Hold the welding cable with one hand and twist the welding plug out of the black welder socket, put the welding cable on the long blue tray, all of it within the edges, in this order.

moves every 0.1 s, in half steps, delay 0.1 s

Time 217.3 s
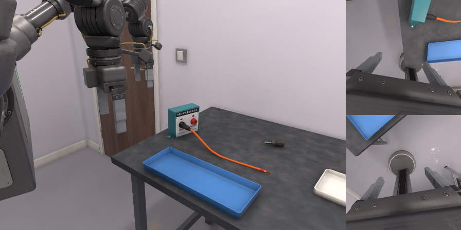C522 R465556376500600500550500414110e469440330 L469566495500600500550500414110e409481498

hold
B505500503
B517500510
B533501520
L507506508 B546501528
B553501531
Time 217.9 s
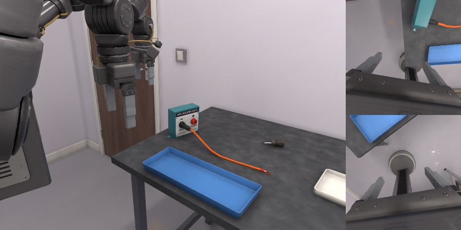C522 R471556383501600501554500416110e475440336 L470564501500600501554500416110e411481502

B554501532
B546501529
B533501521
B517500511
L492492490
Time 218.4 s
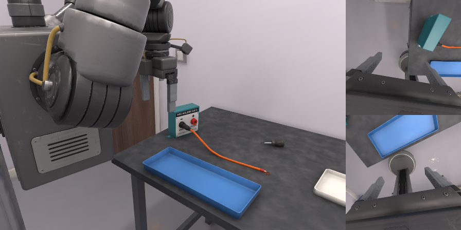C522 R489556406500600500562500421110e499440360 L477566524500600499562500421110e416481518

L497494491
hold
hold
hold
hold
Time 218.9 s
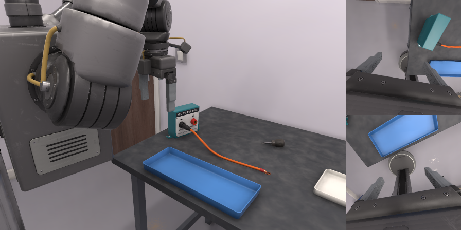C522 R489556405500600500562500421110e499440359 L477566523500600500562500421110e417481518

hold
hold
hold
hold
R524506513500508500488e535516504 L514504493498512501489
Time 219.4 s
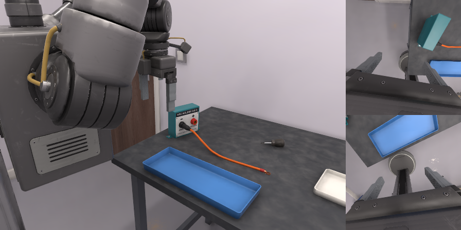C522 R489556405500600500562500421110e499440359 L477565522500600500562500421110e417481518

R548512523500518500475e574534510 L528508482497524499479
R578522534500528500500e608554517 L544514470497538499500
R599530539500536500464e617570520 L554518462497546499485
R607536545500540500500e614580522 L559522458496552501500
R605540546500540500481e588574522 L556524459494552502489
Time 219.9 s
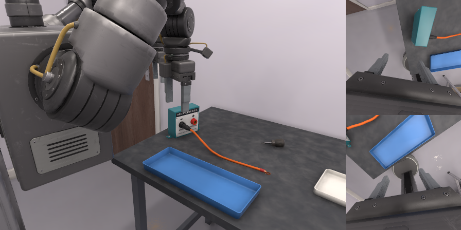C522 R505561412500600500544500410074e517450362 L485568516500600498538498407078e424482515

R601544545499540498500e574574525 L554524460494552500500
R598546544499540498487e560568526 L550526461496552499490
R599550546501540497500e556574527 L551530463496552499500e559526475
R601556545501540497488e550576529 L551534463496552501489e561532474
R598562544501540497500e545578531 L551538463496552501500
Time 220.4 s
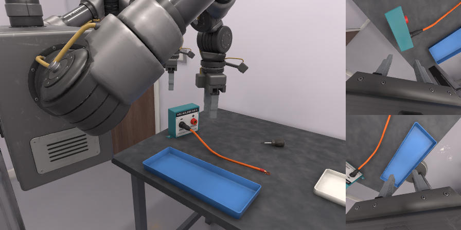C522 R532574424499600500508500400036e539472369 L500576505497600494489493401046e442487507

R596564543501540497500e543582532 L549540464496552501500
R590568540501540497500e535584534 L545544465497552503500e561538464
R586572540502540499500 L540546469497552503500e561542462
R582578539502540499500 L537552472497552503500e555548464
R577582539501540497500e516592541 L532556476497552503500e551548463
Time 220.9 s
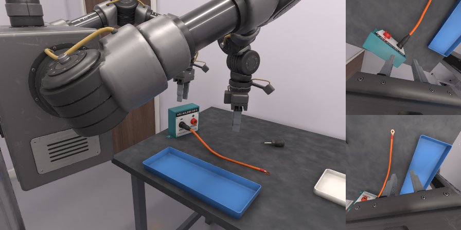C522 R553589432499600500477499403036e546488376 L510586498491599493451490414046e454494499

R567594534501540497500e514602540 L526564478497554503500e548554466
R556598527501538497500e507598538 L518564485499550503500e541554471
R538588518501532497500e504584528 L509556490499542503500e529546479
R521570512501526497500e504574518 L502544495501534502500e519536487
R506540506e506550504 L497524499501520502500
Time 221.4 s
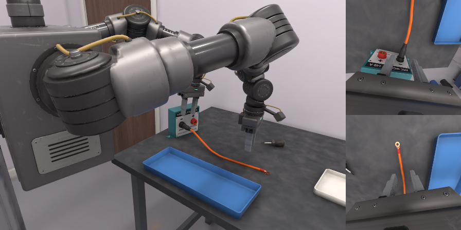C522 R567611438499600499448499415036e548511385 L515601494486599495420486441046e465507491

Re504520499
hold
R498498501500500500500
hold
hold
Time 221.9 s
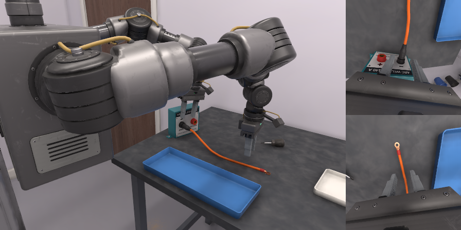C522 R567614438500600500444500417036e549517386 L515603494485599497417486446046e467509490

R503520501 L497518499
R505538502500502500500 L495536498
R505550502 L494550496499498498500
R504548505 L495548498
R501542502 L493544498e496540514
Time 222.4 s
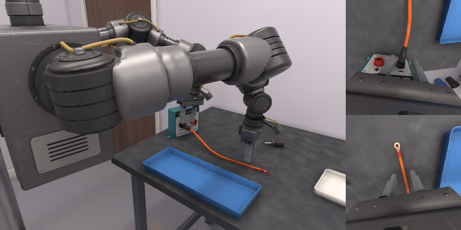C522 R568622439500600500444499417036e548522387 L514610493486599497418486445046e467513491

R498536501502502499500 L493536498e498538507
R499528498 L496528499
R500520500 L497520499
R502508499
R498504501
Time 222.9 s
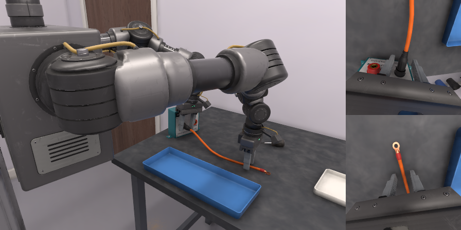C522 R568629439500600500443500418036e548529389 L513618493486599496418486445046e466521493

hold
R500500500500500500472 L499500498500500500460
L499500498500500500460
L500500500500500500460
hold
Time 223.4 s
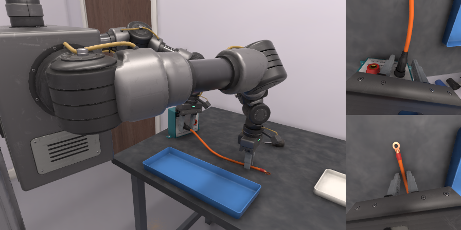C522 R568630439500600500443500418012e548529389 L513618493486599496418486445039e466521493

L500500500500500500468
hold
R497500499500500500497
R497500499500500500506
hold
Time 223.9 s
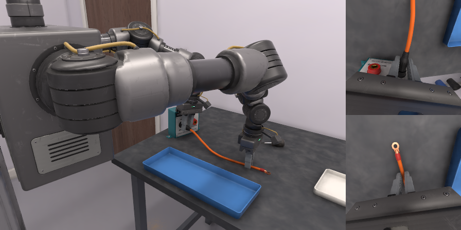C522 R568630439500600500443500418009e548529389 L513618493486599497418487445021e466521493

hold
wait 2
R506490504 L498500501509500488500
R512480509 L501500502519500474500
R514470510 L501500502526500465500
R512470509499502498500 L501500502525500464500
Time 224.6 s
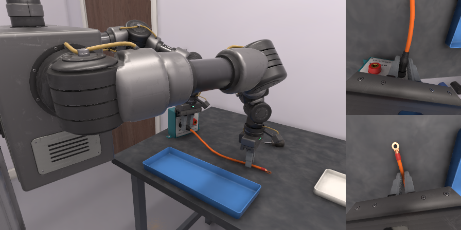C522 R569628440499600500443500418009e547528390 L513618493494600502417496445021e463519497

R512468509500504500500 L501500502526500465500
R511468507500506500500 L503498501524500466500
R508468506500508500500 L503498501524500466500e483496517
R504468505500508500500 L503498501524500466500
R503468503500508500500 L503496501525500464500
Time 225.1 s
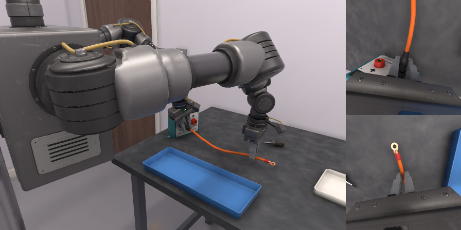C522 R572620442500600500439500421009e546523391 L514618494528593524423537448021e454518506

R503468501500508500500 L503496501524500466500
R499468498500510500500 L503496501524500466500
R496466499501512502500 L503496501524500466500e503542503
R495468498501512502500 L503496501523498464500
R492468496500514500500 L503496501523498464500e500564500
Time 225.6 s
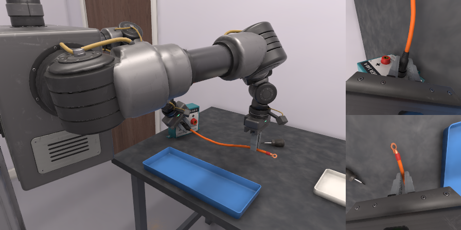C522 R572612442500600500433500426009e547518390 L515617494554573542439568460021e454525507

R491466493500514500500 L501494502523500464500e496568499
R488468491500514500500 L501494502523500464500
R486470490501514502500 L501494502524498466500e500576489
R487470492500516500500 L500494500522498467515
R490482495 L500496500515500478500
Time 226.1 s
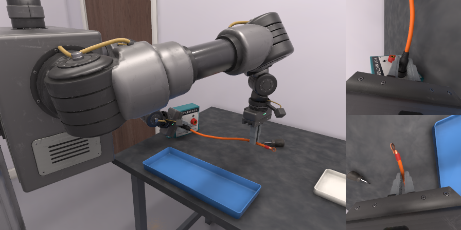C522 R570604440500600500424500435009e548513386 L516616495572543554464590476021e454543505

R492494496
hold
L500502500497498503500
L500504500490498514500
L498504501482500527500
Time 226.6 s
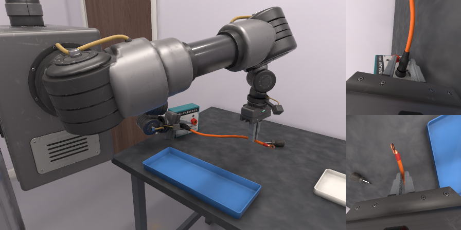C522 R569603440500600500422500437009e549512385 L516616495574537556469593479036e454544505

L497502499476500534500
L497502499477500536500
L497504497475500536500
L497502497475502536500
L495502498475500536500
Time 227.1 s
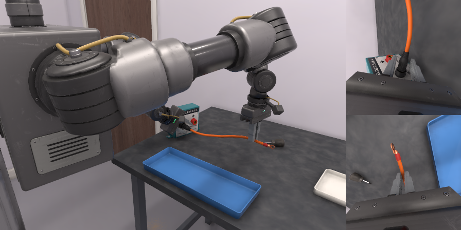C522 R569603440500600500422500437009e549512385 L516617495561563547447577465036e454530507

L496502499475500536500
L497502497475500536500e499474503
L497502497475500536500
L496502495474500535500
L495502498474500535500
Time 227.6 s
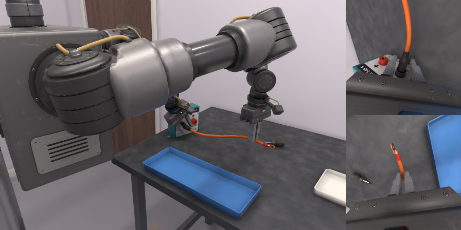C522 R569603440500600500422500437009e549512385 L515618494534589529426545450036e453522509

L495502498477500536500
L495502498477500536500
L496500495477500536500e534496465
L495500498475500536500
L495500498475500536500
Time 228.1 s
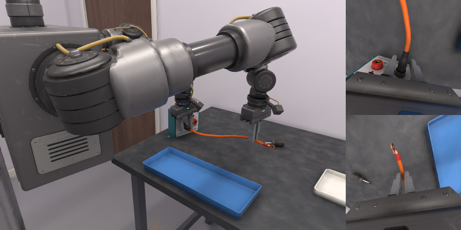C522 R569603440500600500422500437009e549512385 L514618493508599512418513445036e457522504

L495500498476500534500
L497498497486500522500
L499498496494500508500
L497500499
L498500501500500500464
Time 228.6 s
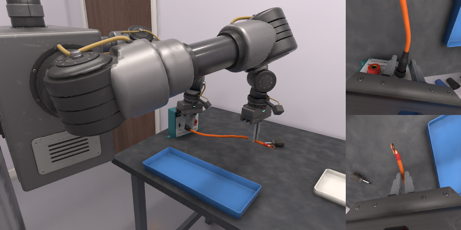C522 R569603440500600500422500437009e549512385 L513618493486599496418486445036e466524493

hold
hold
hold
hold
hold
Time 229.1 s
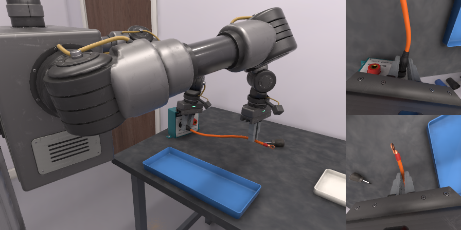C522 R569603440500600500422500437009e549512385 L513618493486599497418486445020e466524493

hold
L501502497510500486500
L503502497519500474500
L505502496524500466500
L507500495522500467500
L508500493522500467500
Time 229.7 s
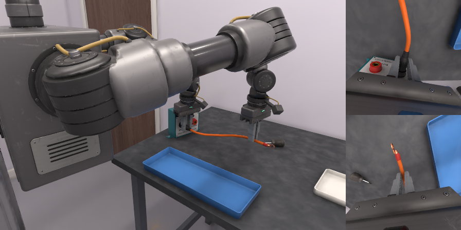C522 R569603440500600500422500437009e548512385 L514618494504600509417508445020e458522503

L509500490522500467500e476496523
L509500490522500465500e483498517
L509498490522500465500
L509498490522500465500
L510498492522500465500
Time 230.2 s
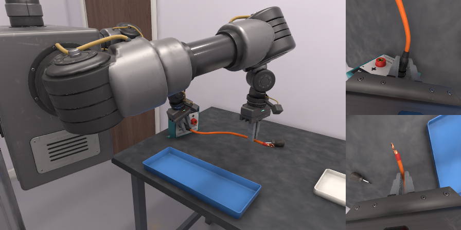C522 R569603440500600500422500437009e549512385 L515617494532590528425543450020e453522508

L510498492522500465500
L510498492522500465500
L510496492522500465500e514524486
L510496492522500465500
L510496492523500464500
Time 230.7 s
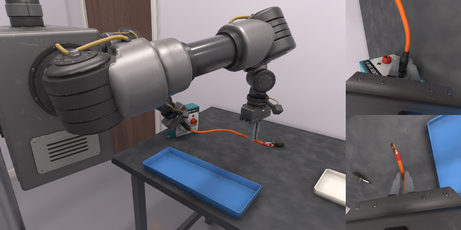C522 R569603440500600500422500437009e549513385 L515617495557569544442572461020e455528507

L510496492523500464500
L509496490519500470500
L509496490514500478500e499554492
L509496490512500481500e490554501
L507496491512500481500e488552502
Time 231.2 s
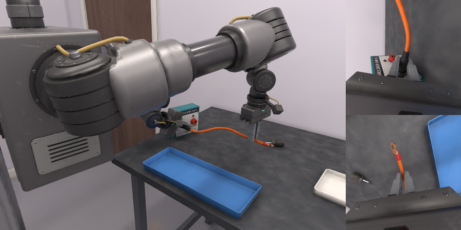C522 R569603440500600500422500437009e549512385 L516616495571546554462589475020e455541505

L507496491512500481500e491548499
L507496491510500481500e495538493
L507496491506500487500
hold
L501498497
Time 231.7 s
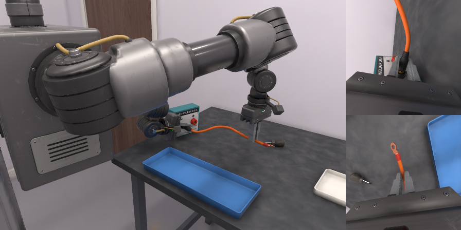C522 R569603439500600500422500438009e549512385 L517616494576531557474595482020e454549504

hold
R499500503 L500498500
R500500500
hold
hold
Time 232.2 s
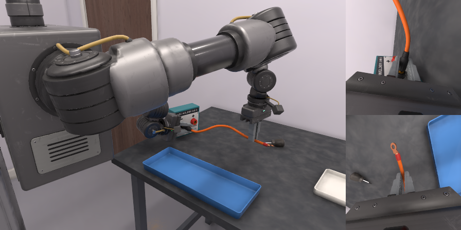C522 R569603440500600500422500438009e549512385 L517616494576531557475595482020e454549504

hold
R502500495 L504500494498500505500
R508500487 L507500489494502508500
R514500480 L511500483496502506500
R514500474500498500500 L515496476498504505500
R501500466501488502500 L512488468492508513500e494484508
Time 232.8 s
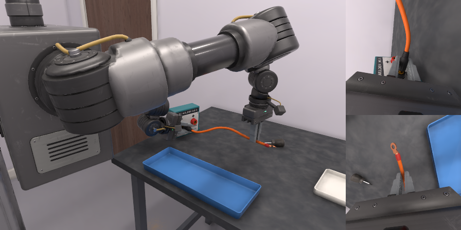C522 R570603438500600500422500437009e550512383 L518616492575535556471594480020e454548504

R484498461500476500500 L506478464485514522500
R471498459500470500500 L495472457482520527500
R466498459500468500500 L487474452482522532500
R466500459501466502500 L481478452482522534500
R468500463501466502500 L479482452484520533500
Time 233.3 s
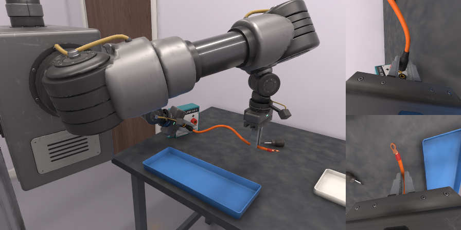C522 R567603428500600500435500424009e554509373 L518611483572554543452584475020e454537507

R466504463500468500500 L475486454487520534500
R464502464500468500500 L473488454487522534500e498448505
R463502462500468500500 L471488455487522534500e502438499
R465502461500468500500 L471490453487520536500
R465506461500468500500 L468492452490520537500
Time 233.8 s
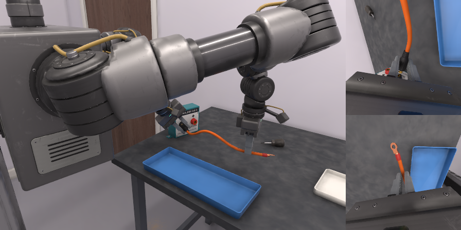C522 R559603419500600500459500409009e557506364 L512608472559577523426563478020e453524508

R466506463501468502500 L469494454492520537500
R466506463501468502500 L468496456492520537500
R466506463500468500500 L466498457494520536500
R466508463500468500500e501492485 L465500455494520538500
R466510463500468500500e501492485 L466504457496518537500
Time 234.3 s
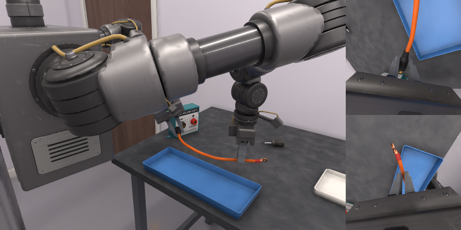C522 R549605409500600501489501401009e558504356 L503607460532594509406533491020e457516503

R466514463500468500500e503498484 L468506456498518537500
R468516464500470500500e505506483 L469512460500518536500
R473516471499474503500e505510490 L475512466501516532500e533488456
R480514479499480503500 L482514474500512523500e527492463
R488508489500488500500 L491508486500508513500e515494478
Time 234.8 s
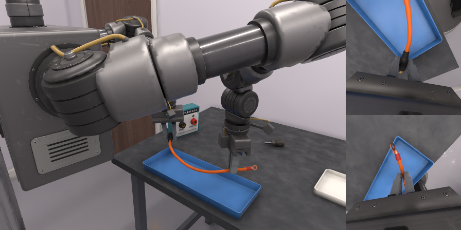C522 R542609401500600500514500401009e559505353 L496609451505600505400504506020e465513493

R494502496 Le506500492
hold
hold
R500500500
hold
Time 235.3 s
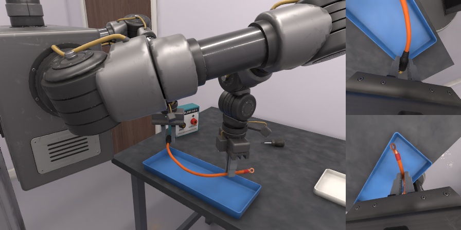C522 R541609400500600500517500402009e559506352 L495610450501600505400500508020e466513492

R500510500 L500508500
R500526500 L500526500
R500540500 L500540500
R500546500 L503546501
R500546500 L501546502
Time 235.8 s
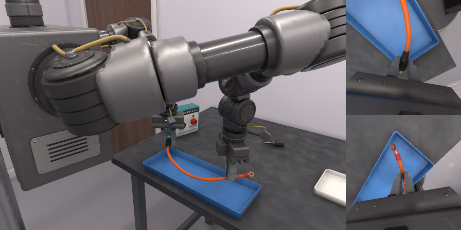C522 R541614400500600500517500401009e560509353 L495614450501600505400500508020e466517492

R498546501 L500544500
R498542501 L499542498
R498538501 L499536498
R500530500 L500530500
R500522500 L501522502
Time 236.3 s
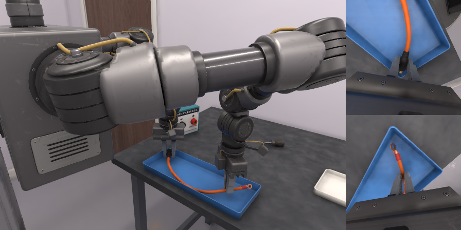C522 R541626400500600500517500402009e561519356 L495626450501600505400500508020e468527491

R497514499 L500514500
hold
hold
L500500500
L500500500
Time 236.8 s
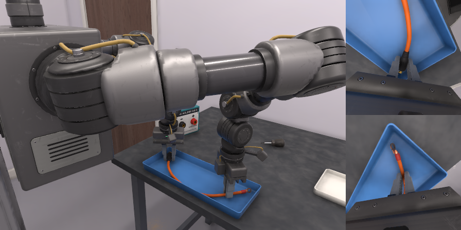C522 R541628400500600500517500401009e561520356 L495629450501600505400500508020e468528491

R500500500500500500514 L500500500500500500512
hold
hold
hold
hold
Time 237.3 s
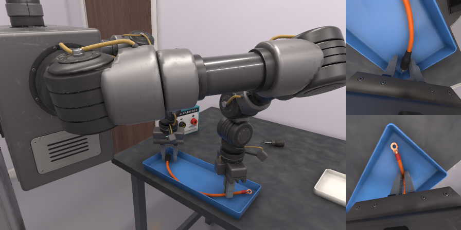C522 R541628400500600500517500401009e561520356 L495629450501600506400500509032e468528491

hold
hold
hold
R500496500 L500498500
R500484500 L500486500
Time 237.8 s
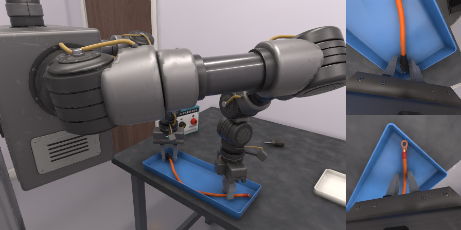C522 R541628400500600500517500401023e561520356 L495629450501600505400500509032e468528491

R500468500 L498468501
R500444500 L498442501e496448506
R498422501500500500510 L498422501500500500510
R500404500 L500404500
R500396500498500501517e486420479 L499398498498500501520e485414501
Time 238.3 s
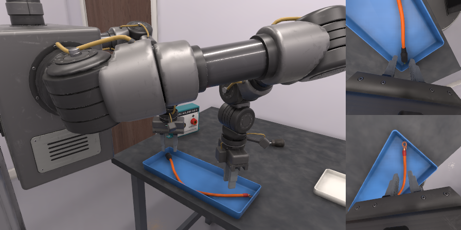C522 R541616400500600501517501402032e561513354 L495616450501600505400501508039e467520492

R500402500e483422481 L500402500e484412497
R498420501 L498420501
R497452499 L498452501501500502500
R500482500 L500482500
hold
